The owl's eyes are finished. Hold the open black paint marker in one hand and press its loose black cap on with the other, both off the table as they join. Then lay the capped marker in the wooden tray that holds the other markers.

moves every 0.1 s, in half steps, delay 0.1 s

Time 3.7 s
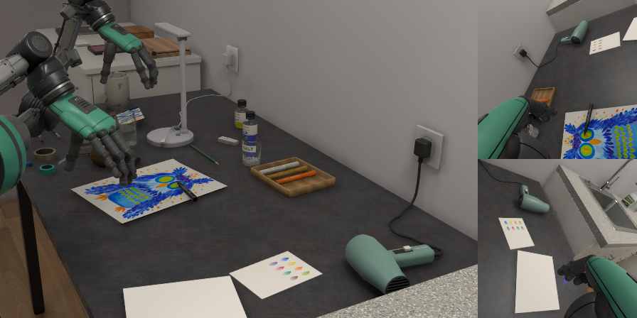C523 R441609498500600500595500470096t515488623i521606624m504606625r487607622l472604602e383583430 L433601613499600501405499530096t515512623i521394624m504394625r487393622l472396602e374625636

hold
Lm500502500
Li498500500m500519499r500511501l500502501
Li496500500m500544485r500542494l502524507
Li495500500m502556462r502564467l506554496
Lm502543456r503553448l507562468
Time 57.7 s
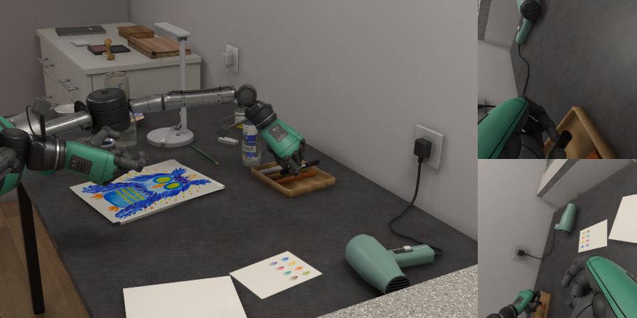C523 R449610534554498584577541451032t515514608i515580609m506543574r490540566l478539560e392601425 L532658611532587538442486580003t518467607i518443609m507455563r490457556l478458551e423618607

L506522501i502508495
L502524500500504498500t500493496
L500522498
L500518500t500494497i501507496
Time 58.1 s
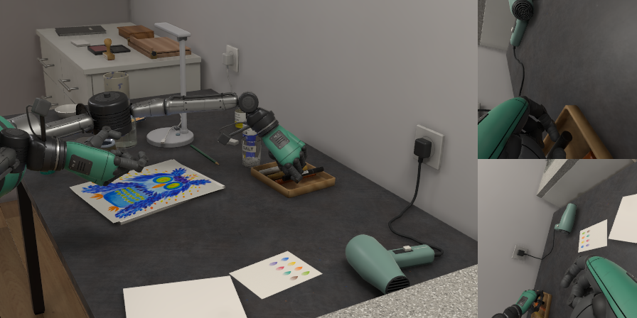C523 R449610534554498584577541451032t515514608i515580609m506543574r490540566l478539560e392601425 L533662611534586538445486582003t518467607i519443609m507455563r490457556l478458550e424620606

L500514500
L500510500
L500508500
L500506500
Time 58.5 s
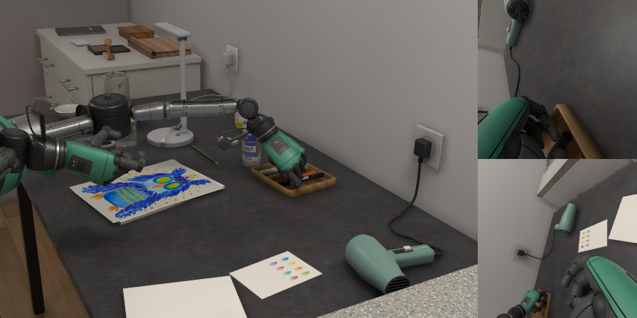C523 R449610534554498584577541451032t515514608i515580609m506543574r490540566l478539560e392601425 L534666611535586538445486583003t518467607i519443609m507455563r490457556l478458550e423621607

L500504500
Lt500495497
Li501506497
hold
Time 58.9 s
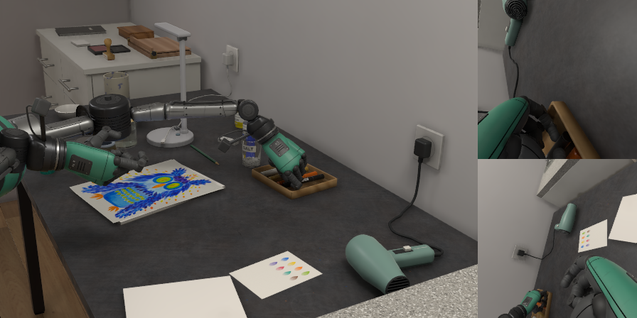C523 R449610534554498584577541451032t515514608i515580609m506543574r490540566l478539560e392601425 L534666611535586538445486583003t518467607i519443609m507455563r490457556l478458550e423621607

hold
hold
hold
L498500500t500498499i500503499
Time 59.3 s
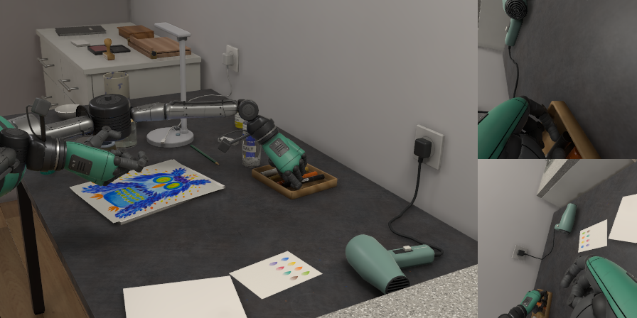C523 R449610534554498584577541451032t515514608i515580609m506543574r490540566l478539560e392601425 L534666611535586538445486583003t518467607i519443609m507455563r490457556l478458550e424621607

L498500502t500501500i500499500
L497500503
L497498503t500502500i500498500
L497496503t500503500i500497500
